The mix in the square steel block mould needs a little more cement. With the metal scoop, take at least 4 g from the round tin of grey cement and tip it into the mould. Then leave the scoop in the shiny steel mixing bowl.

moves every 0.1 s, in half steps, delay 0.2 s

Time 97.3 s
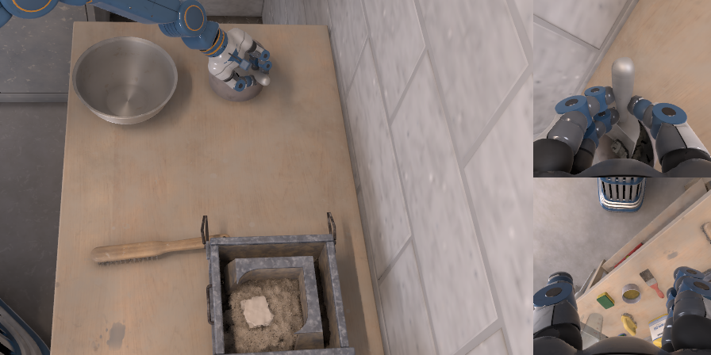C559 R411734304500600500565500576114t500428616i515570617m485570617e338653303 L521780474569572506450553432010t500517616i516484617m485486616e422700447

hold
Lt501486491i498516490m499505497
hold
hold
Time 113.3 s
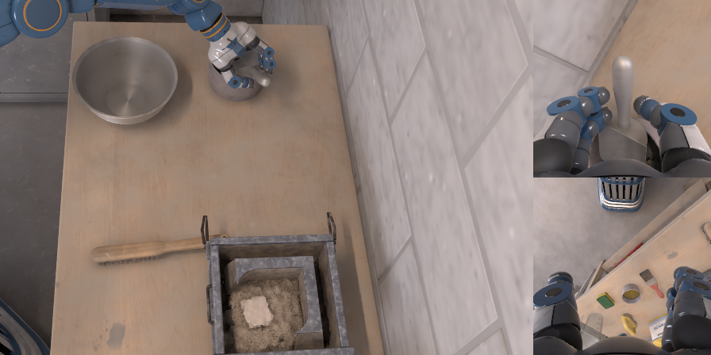C559 R411734304500600500565500576114t500428616i515570617m485570617e338653303 L521781474568568472433542439027t500525616i515476617m485476617e421719452

hold
hold
hold
hold
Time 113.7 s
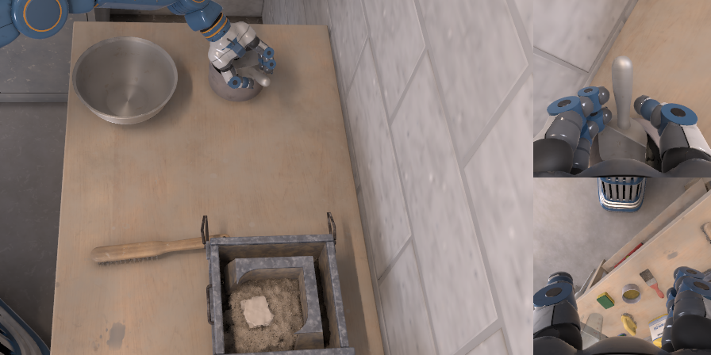C559 R411734304500600500565500576114t500428616i515570617m485570617e338653303 L521780474568567472433542439027t500526616i515476618m485476618e421719452

hold
hold
hold
hold
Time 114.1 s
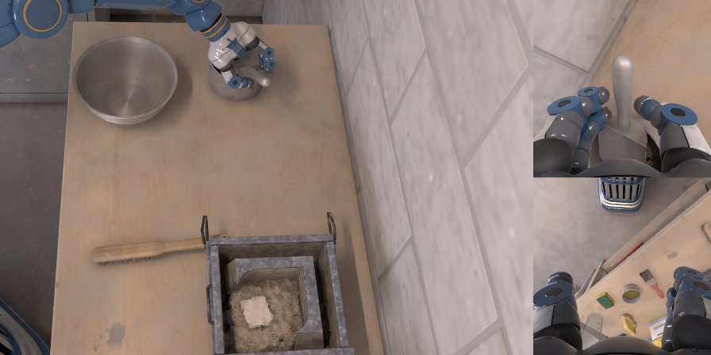C559 R411734304500600500565500576114t500428616i515570617m485570617e338653303 L522780474568567472433543439027t500526616i516476618m485476618e421719452

hold
Li500502500m500501500
Lt500496500i500505500m500505500
Li500506500
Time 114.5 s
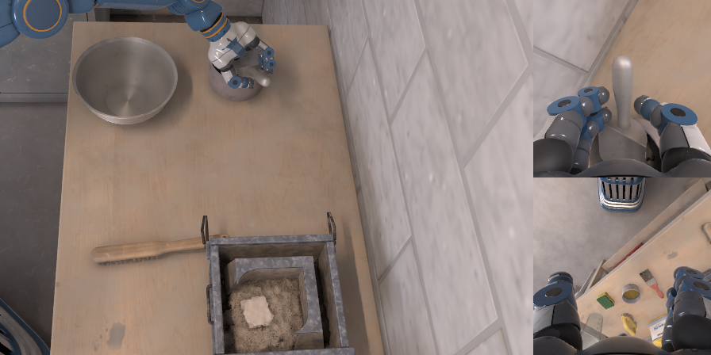C559 R411734304500600500565500576114t500428616i515570617m485570617e338653303 L522780474568567472433543439027t500526616i515476618m485476618e421719452

Li500506500m500506500
Lt500496500i500506499m500506499
Lt500496500i500506499m500506499
Lt500496500i500507501m500506500
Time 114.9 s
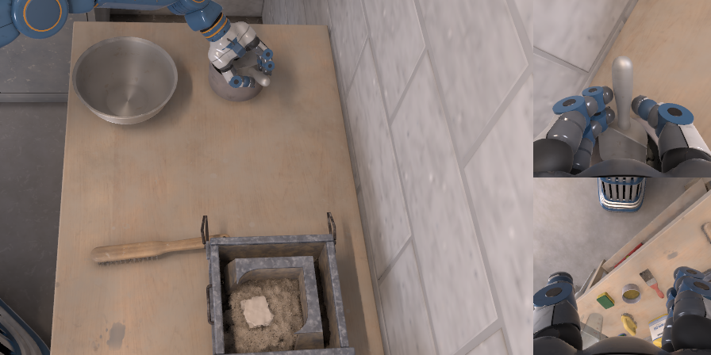C559 R411734304500600500565500576114t500428616i515570617m485570617e338653303 L522780474568567472433543439019t500522616i516481618m485480618e421719452

Lt500501500i500501499m500505500
Lt500498499i500503498m500501499
Lt500491495i500508494m500506495
Lt500483490i500513491m500511492
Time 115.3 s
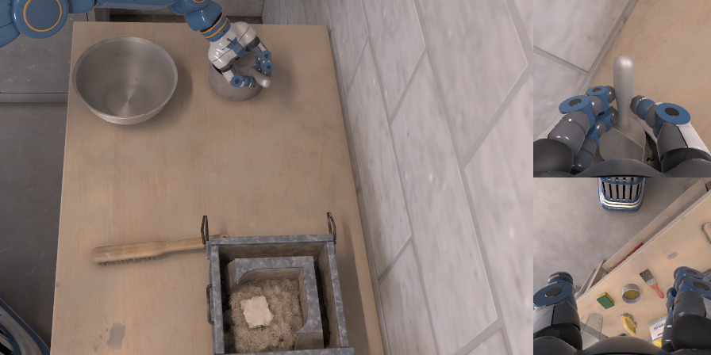C559 R411734304500600500565500576114t500428616i515570617m485570617e338653303 L522780474568567472433543439015t500521616i516484619m485485618e421719452

Lt500481488i500516490m500514491
hold
hold
hold
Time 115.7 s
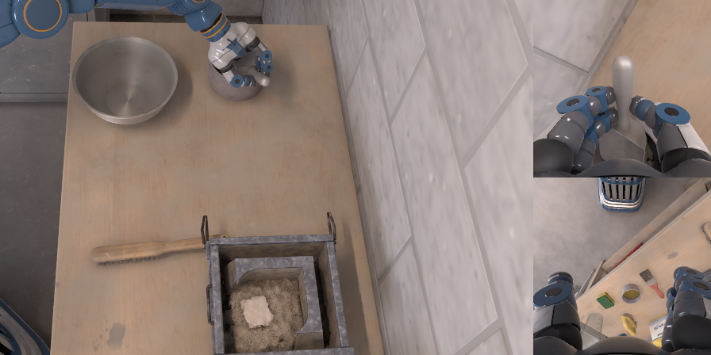C559 R411734304500600500565500576114t500428616i515570617m485570617e338653303 L522781474568567472433542439012t500519615i516485617m485485616e421719452

hold
hold
hold
hold
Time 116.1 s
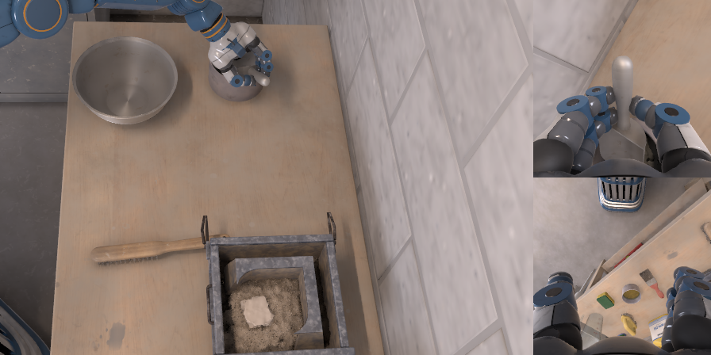C559 R411734304500600500565500576114t500428616i515570617m485570617e338653303 L522781474568567472433542439011t500519615i516485617m485485616e421719452

hold
hold
hold
hold
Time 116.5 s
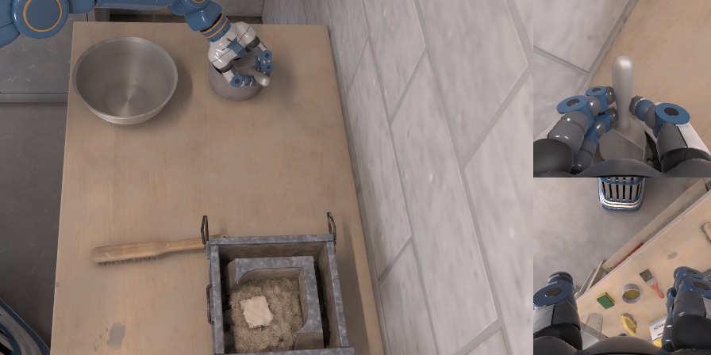C559 R411734304500600500565500576114t500428616i515570617m485570617e338653303 L522781474568567472433542439011t500519615i516485617m485485616e421719452

hold
hold
hold
hold
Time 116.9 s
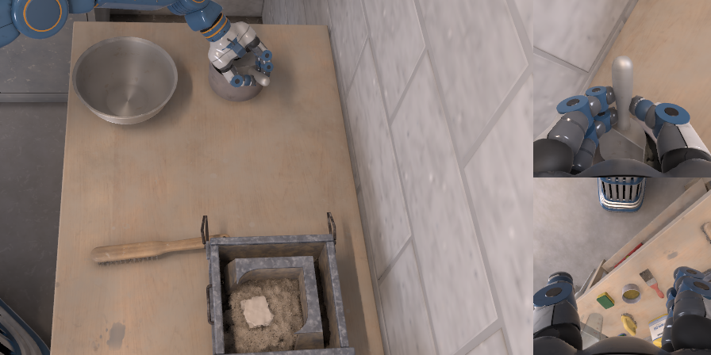C559 R411734304500600500565500576114t500428616i515570617m485570617e338653303 L522781474568567472433542439011t500519615i516485617m485485616e421719452

hold
hold
hold
hold
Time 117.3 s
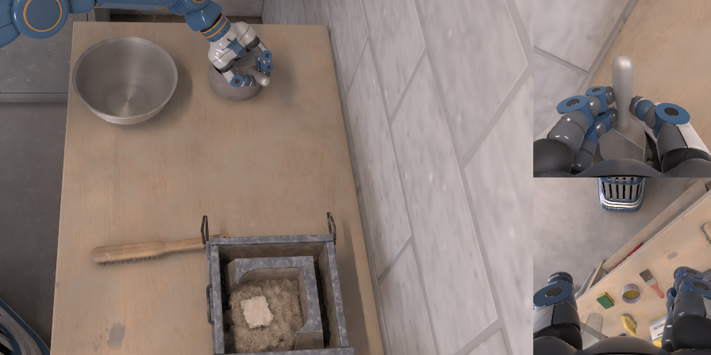C559 R411734304500600500565500576114t500428616i515570617m485570617e338653303 L522781474568567472433542439011t500519615i516485617m485485616e421719452

hold
hold
hold
hold
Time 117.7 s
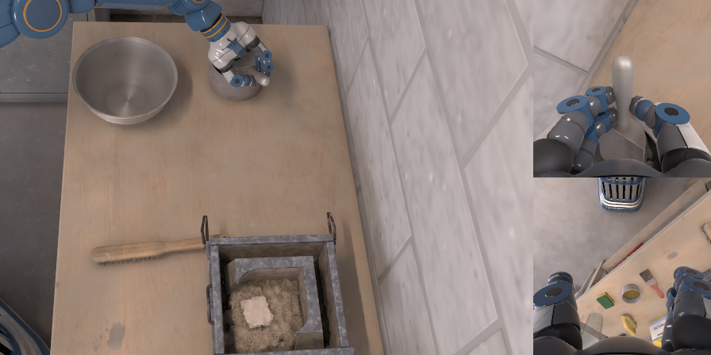C559 R411734304500600500565500576114t500428616i515570617m485570617e338653303 L522781474568567472433542439011t500519615i516485617m485485616e421719452

hold
hold
hold
hold
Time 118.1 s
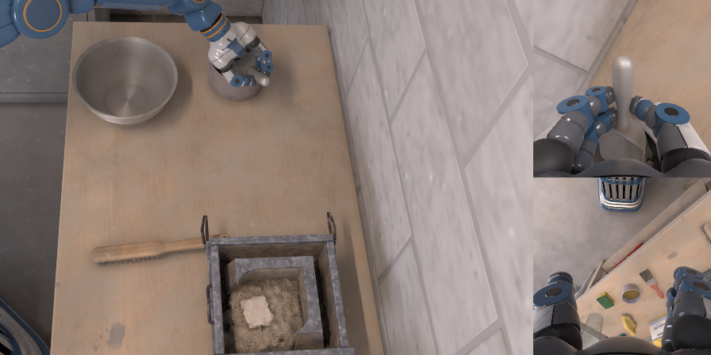C559 R411734304500600500565500576114t500428616i515570617m485570617e338653303 L522781474568567472433542439011t500519615i516485617m485485616e421719452

hold
hold
hold
hold
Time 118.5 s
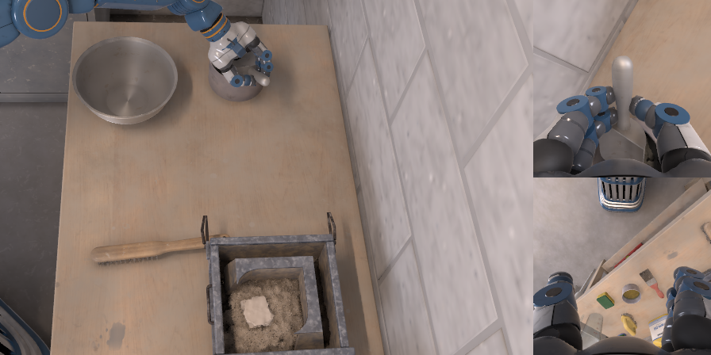C559 R411734304500600500565500576114t500428616i515570617m485570617e338653303 L522781474568567472433542439011t500519615i516485617m485485616e421719452

hold
hold
hold
hold
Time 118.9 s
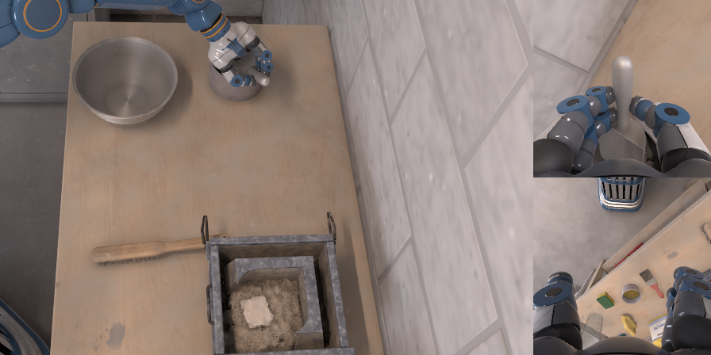C559 R411734304500600500565500576114t500428616i515570617m485570617e338653303 L522781474568567472433542439011t500519615i516485617m485485616e421719452

hold
hold
hold
Lt500484490i500516490
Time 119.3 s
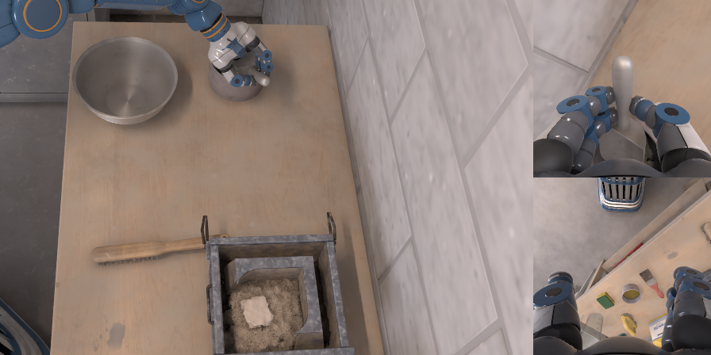C559 R411734304500600500565500576114t500428616i515570617m485570617e338653303 L522781474568567472433542439011t500519615i516485617m485485616e421719452

hold
hold
hold
hold
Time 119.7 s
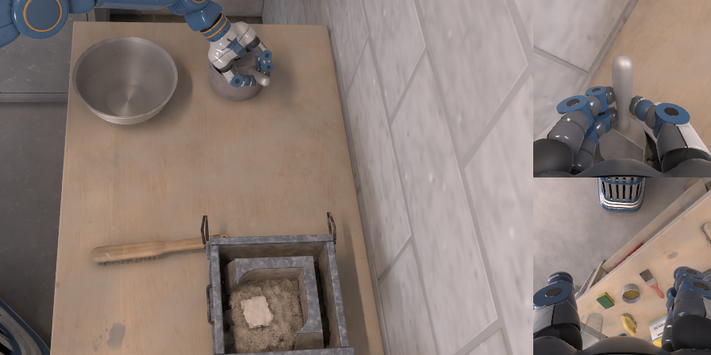C559 R411734304500600500565500576114t500428616i515570617m485570617e338653303 L522781474568567472433542439012t500519615i516485617m485485616e421719452

hold
hold
hold
hold
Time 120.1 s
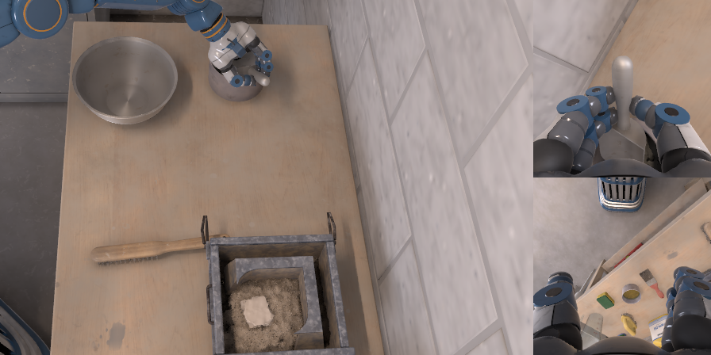C559 R411734304500600500565500576114t500428616i515570617m485570617e338653303 L522781474568567472433542439012t500519615i516485617m485485616e421719452

hold
hold
hold
hold
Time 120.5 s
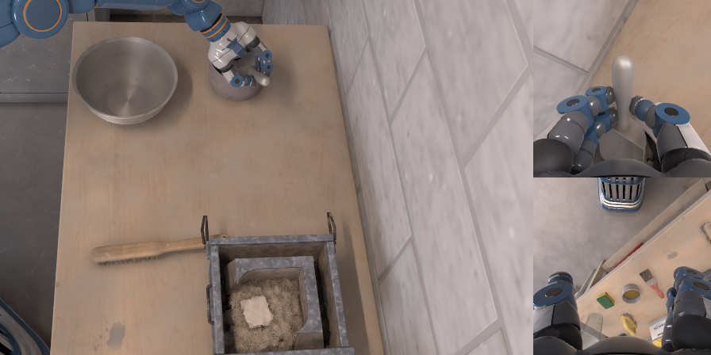C559 R411734304500600500565500576114t500428616i515570617m485570617e338653303 L522781474568567472433542439012t500519615i516485617m485485616e421719452

hold
hold
hold
hold
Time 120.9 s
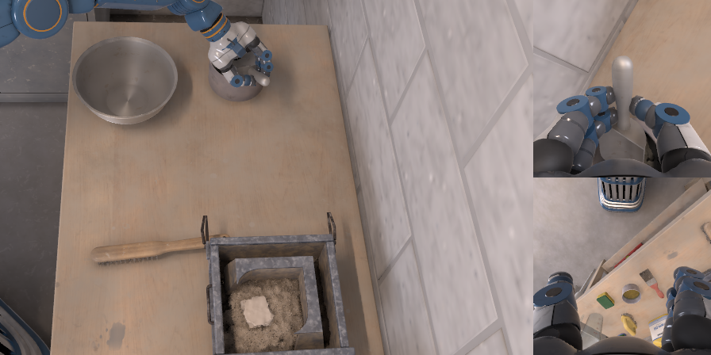C559 R411734304500600500565500576114t500428616i515570617m485570617e338653303 L522781474568567472433542439012t500519615i516485617m485485616e421719452

hold
hold
hold
hold
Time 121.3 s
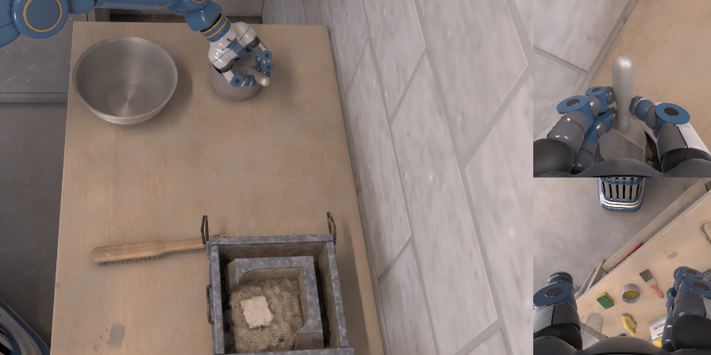C559 R411734304500600500565500576114t500428616i515570617m485570617e338653303 L522781474568567472433542439012t500519615i516485617m485485616e421719452

hold
hold
hold
hold
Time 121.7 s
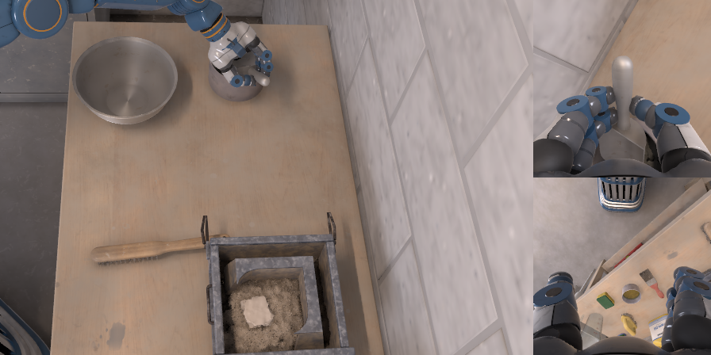C559 R411734304500600500565500576114t500428616i515570617m485570617e338653303 L522781474568567472433542439012t500519615i516485617m485485616e421719452

hold
hold
hold
hold
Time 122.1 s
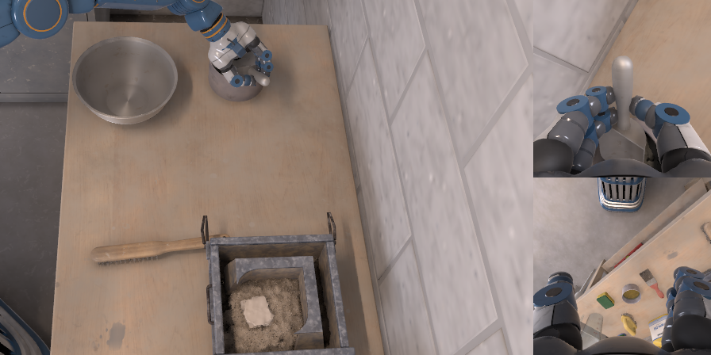C559 R411734304500600500565500576114t500428616i515570617m485570617e338653303 L522781474568567472433542439012t500519615i516485617m485485616e421719452

hold
hold
Li500517489m499514491
hold
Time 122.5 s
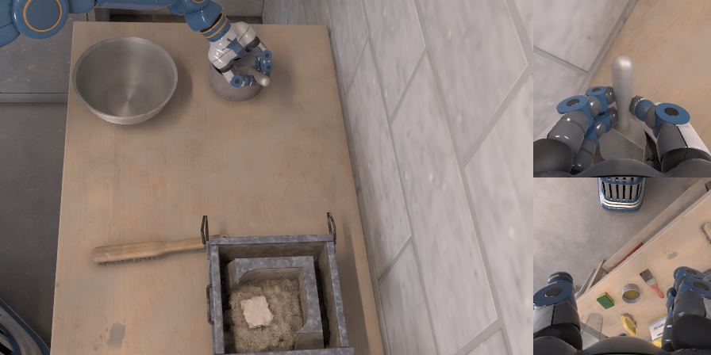C559 R411734304500600500565500576114t500428616i515570617m485570617e338653303 L522781474568567472433542439012t500519615i516485617m485485616e421719452

hold
hold
hold
hold
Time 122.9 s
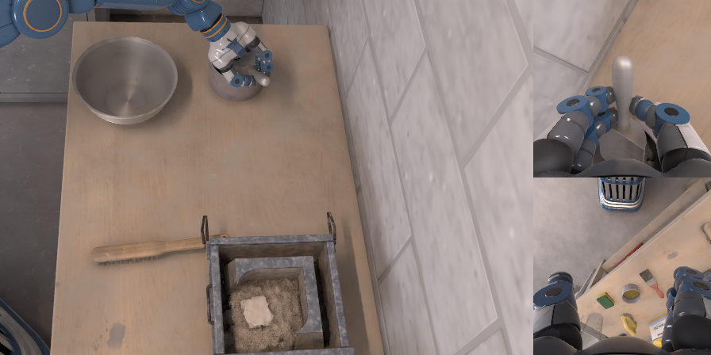C559 R411734304500600500565500576114t500428616i515570617m485570617e338653303 L522781474568567472433542439011t500519615i515485617m485485616e421719452

hold
hold
hold
hold
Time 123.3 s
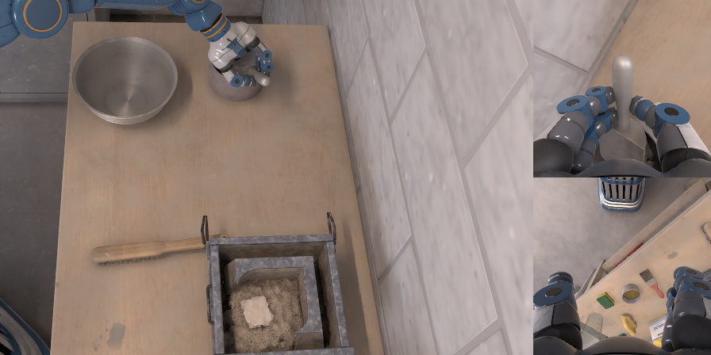C559 R411734304500600500565500576114t500428616i515570617m485570617e338653303 L522781474568567472433543439011t500519615i515485617m485485616e421719452

hold
hold
hold
hold
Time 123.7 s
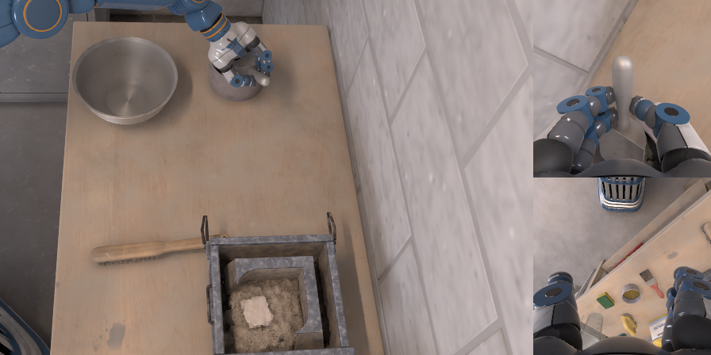C559 R411734304500600500565500576114t500428616i515570617m485570617e338653303 L522781474568567472433542439011t500519615i515485617m485485616e421719452

L497500503501498497500
L494502507504494494500
L492502507506492493500
L493502505509494496500
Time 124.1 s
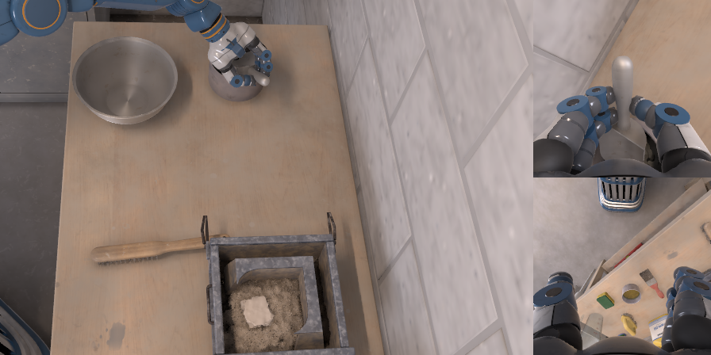C559 R411734304500600500565500576114t500428616i515570617m485570617e338653303 L521781475570567474435544438011t500519615i516485617m485485616e421718453

L497500499515496501500
L501500491519498506500
L504500483523500510500
L507498480528500511500
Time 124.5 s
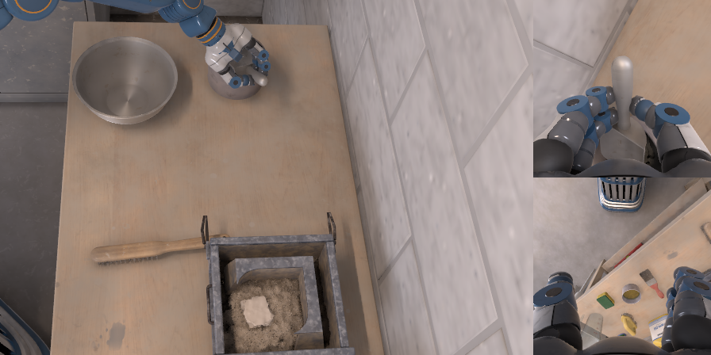C559 R411734304500600500565500576114t500428616i515570617m485570617e338653303 L521781475572567483438550440011t500519615i515485617m485486616e419711455

L507500480528500511500
L506504483528500511500
L505504485528500511500
L503506486528500511500
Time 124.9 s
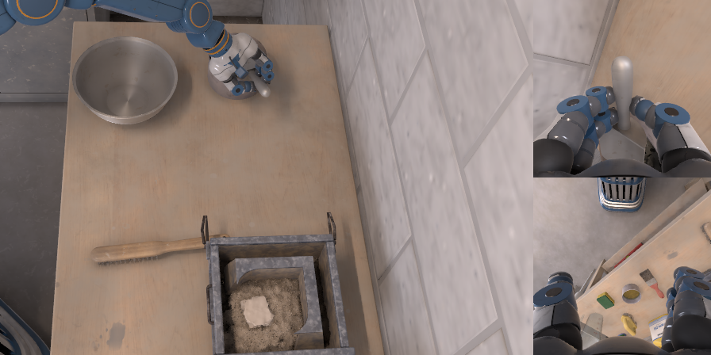C559 R411734304500600500565500576114t500428616i515570617m485570617e338653303 L522782471566575497433556451011t500519615i515485617m485486616e423705447

L505506485528500511500
L505506485528498511500
L504506488525498510500
L503506490523500509500
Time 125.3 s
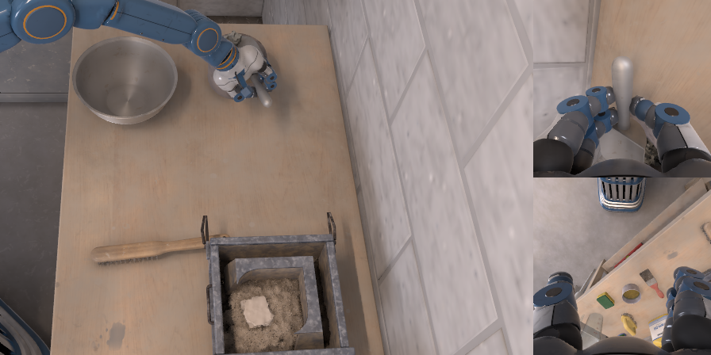C559 R411734304500600500565500576114t500428616i515570617m485570617e338653303 L523783468559579513428559463011t500519615i515485617m485486616e429701436

L502506493520500507500
L500502496515500507500
hold
L499500498503500501500
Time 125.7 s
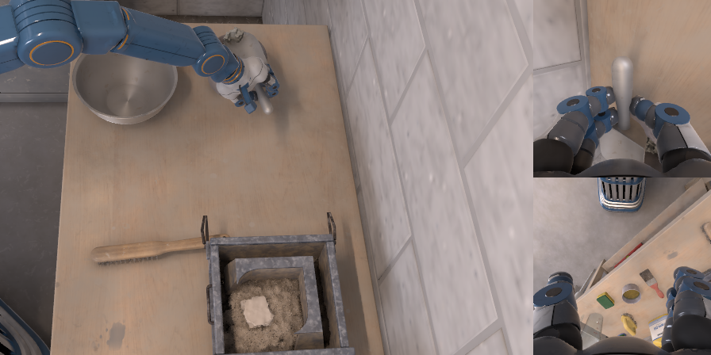C559 R411734304500600500565500576114t500428616i515570617m485570617e338653303 L524785466554580526425560473011t500519615i515485617m485486616e434702425

hold
hold
hold
hold
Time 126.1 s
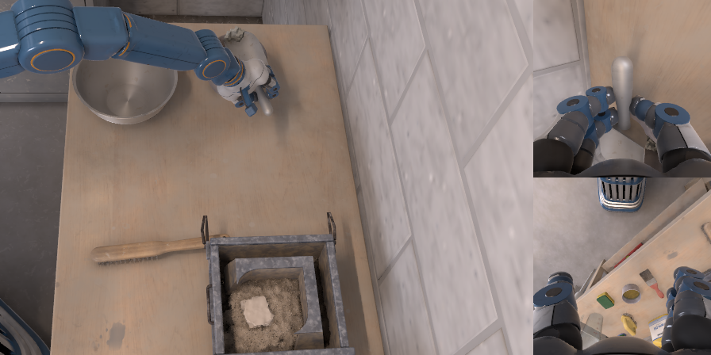C559 R411734304500600500565500576114t500428616i515570617m485570617e338653303 L524785465553580527424560474011t500519615i515485617m485486616e434703422

Lt500485491
L501488491504500500500
L502476476507500502500
L499468458508502503500
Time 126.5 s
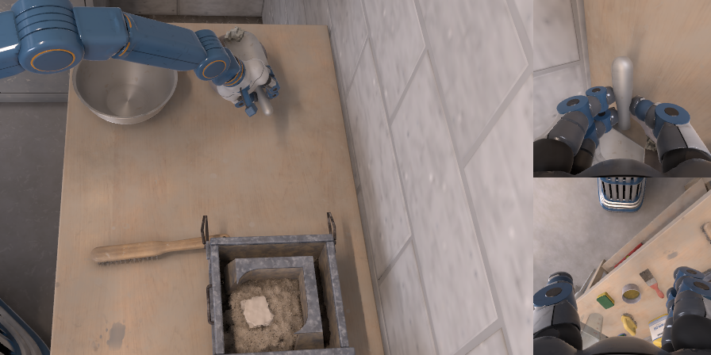C559 R411734304500600500565500576114t500428616i515570617m485570617e338653303 L524785465553580528424560474011t500519615i515485617m485486616e434703422

L495466442508506503500
L492464424508510503500
L491464409505514502500
L491468397505514502500
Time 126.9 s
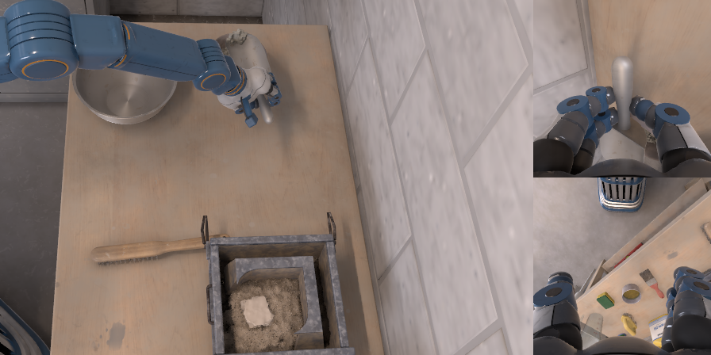C559 R411734304500600500565500576114t500428616i515570617m485570617e338653303 L524778454553579530422559480011t500519615i515485617m485486616e435696413

L489472393505514502500
L490476390503516501500
L490480390501516502500
L490482390501516502500
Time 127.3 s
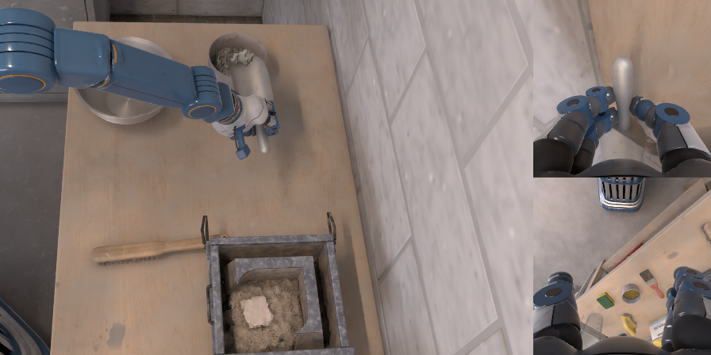C559 R411734304500600500565500576114t500428616i515570617m485570617e338653303 L522771431555579527420559491011t500519615i515485617m485486616e432686399

L490484388501516502500
L490488388501516502500
L490490388498518501500
L490490388498518501500
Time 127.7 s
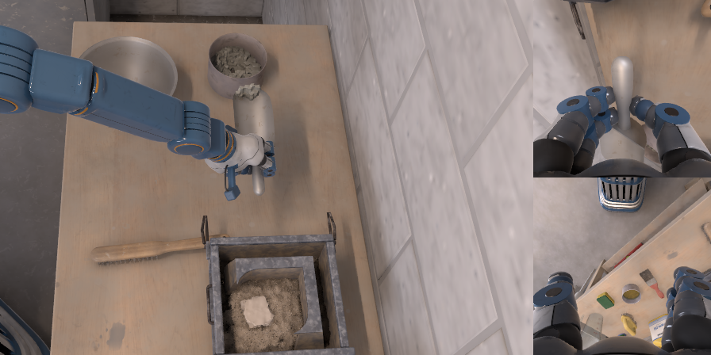C559 R411734304500600500565500576114t500428616i515570617m485570617e338653303 L520768406557580520419558501011t500519615i515485617m485486616e428680386

L490490388498516501500
L490492388498516501500
L490494388497516503500
L492496390494516502500
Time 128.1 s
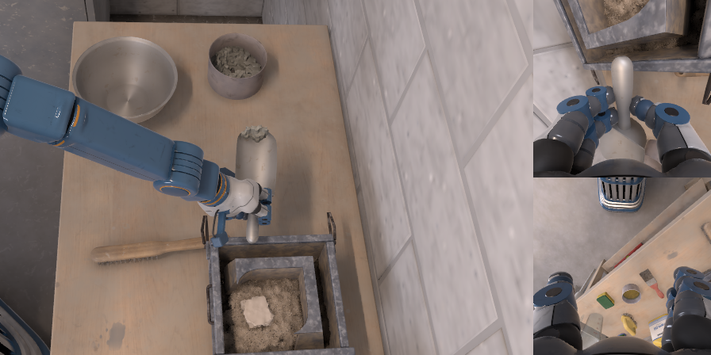C559 R411734304500600500565500576114t500428616i515570617m485570617e338653303 L519766381559580511419558511011t500519615i515485617m485486616e424678375

L492496390494516502500
L492496390494514502500
L491498388494514502500
L494500389494514500500
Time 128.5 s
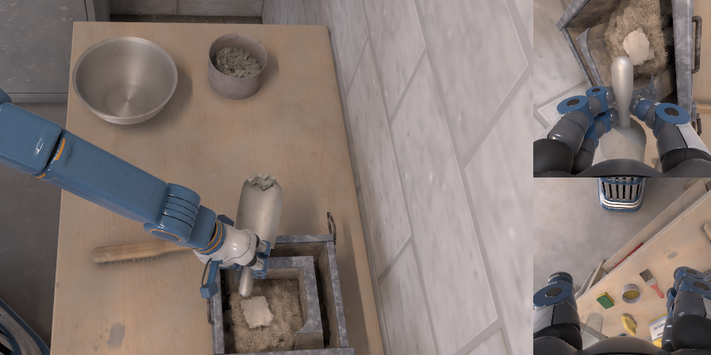C559 R411734304500600500565500576114t500428616i515570617m485570617e338653303 L517765356558582500420557519011t500519615i515485617m485486616e421680367

L496500388492514501500
L499494389491510504500
L501486395486508508500
L504470419471502513500
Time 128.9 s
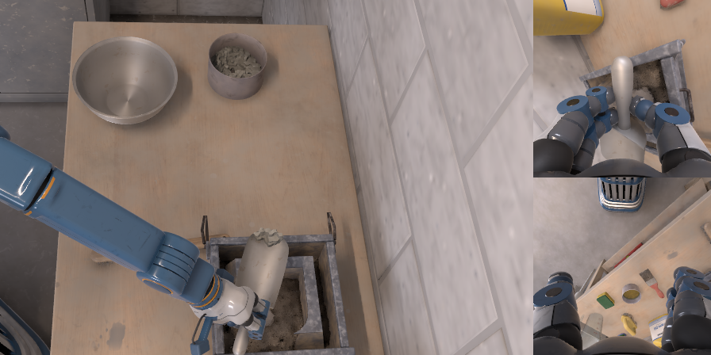C559 R411734304500600500565500576114t500428616i515570617m485570617e338653303 L516766331556582490421557523011t500519615i515485617m485486616e420685360

L507454452458496518500
L513442482451492518500
L516442502451490518500
L518442513451490517500
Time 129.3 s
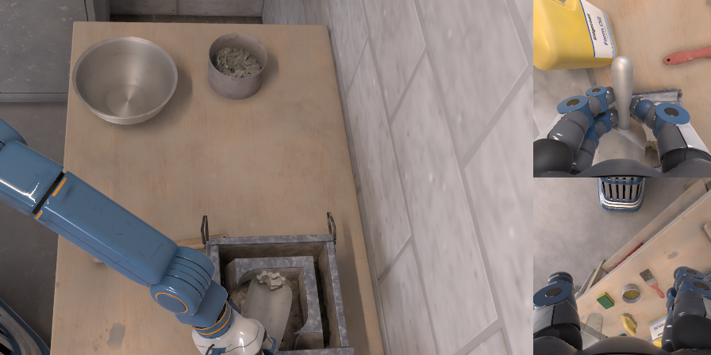C559 R411734304500600500565500576114t500428616i515570617m485570617e338653303 L518758315547583470415552510011t500519615i515485617m485486616e424691361

L520444518449490517500
L523448526449490517500e522504564
L524452534449490517500e522508564
L524454540450490515500e522510569
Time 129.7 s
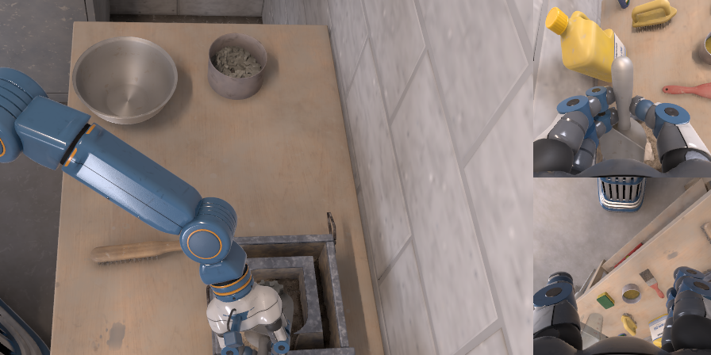C559 R411734304500600500565500576114t500428616i515570617m485570617e338653303 L522746317540572443409539485011t500519615i515485617m485486616e430690376

L524458546449490513500e517514568
L524468553449490513500
L523472555449488513500
L523476560449488511500
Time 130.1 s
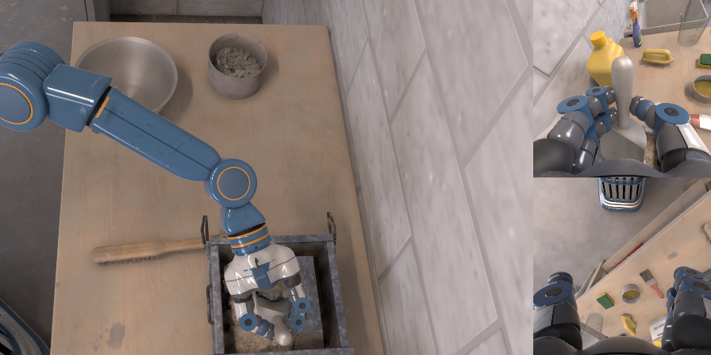C559 R411734304500600500565500576114t500428616i515570617m485570617e338653302 L527738326539550422408519466011t500519615i515485617m485486616e434692390

L520482563449490511500
L517490568448490509500
L514498570449488507500
L510506571449488507500
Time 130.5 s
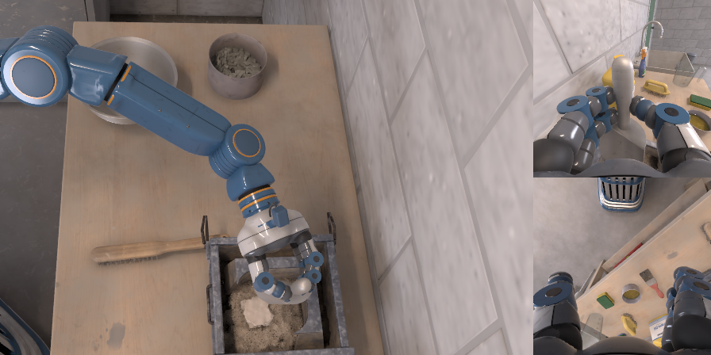C559 R411734304500600500565500576114t500428616i515570617m485570617e338653303 L532733340543520412411495455011t500519615i515485617m485486616e437699404

L508508572449490507500
L506510566453490505500
L502510557458490503500
L500510545466492500500
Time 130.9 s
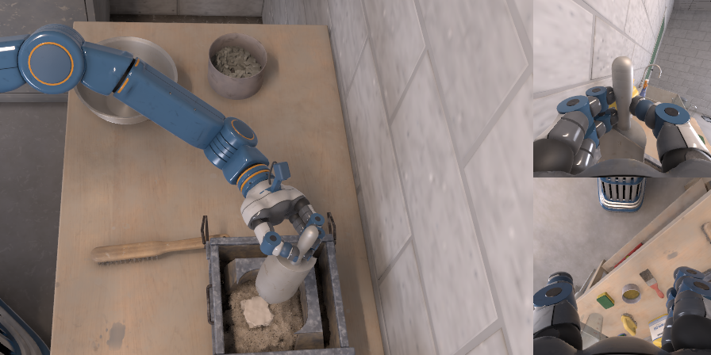C559 R411734304500600500565500576114t500428616i515570617m485570617e338653303 L534735356551488415416472454011t500519615i515485617m485486616e437710417

L498508535474494499500
L499504520
L498500505496500500500
hold
